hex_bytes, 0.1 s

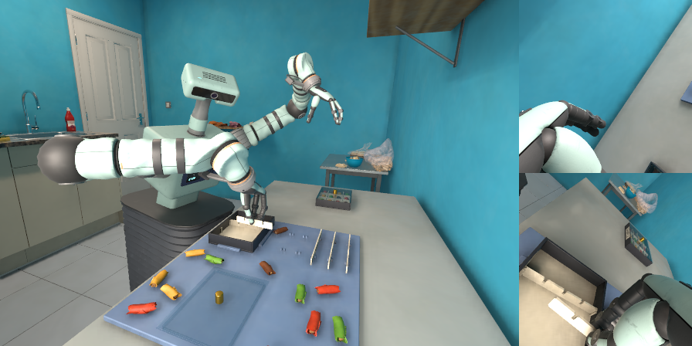R -10 263 589, 2 100 -1, 65 0 76, 0, tips 12 32 104, 17 43 106, 4 45 105. L 209 27 846, 0 100 0, -82 0 57, 81, tips 13 10 103, 18 -89 104, 3 -90 105. Camera 329, 0 24 97, 100 -2 0

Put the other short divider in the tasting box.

85C7DB8097FA7FF71FFFF800800800800800800800800800800800800800800800000800800800800800800800800800
